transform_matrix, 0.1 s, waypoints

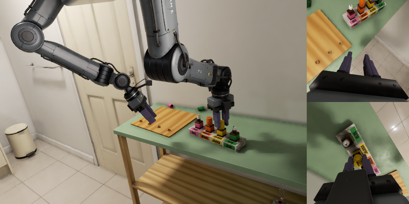R 377 -73 84, 0 0 -100, -99 17 0, 29. L 157 115 126, 42 -29 -86, -57 -82 0, 36. Base. Camera -231 -683 538, 42 83 -36, 86 -50 -14
right matrix: -0.165 -0.986 -0.001 0.377 -0.986 0.165 0.000 -0.073 0.000 0.001 -1.000 0.084; gripper: 0.029
left matrix: 0.707 -0.572 0.415 0.157 -0.494 -0.820 -0.289 0.115 0.506 -0.001 -0.862 0.126; gripper: 0.036
base: 0.000 0.000 0.000

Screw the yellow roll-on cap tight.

right matrix: -0.154 -0.988 0.002 0.377 -0.988 0.154 -0.001 -0.072 0.001 -0.002 -1.000 0.084; gripper: 0.038
left matrix: 0.707 -0.572 0.415 0.156 -0.494 -0.820 -0.289 0.115 0.506 -0.001 -0.863 0.126
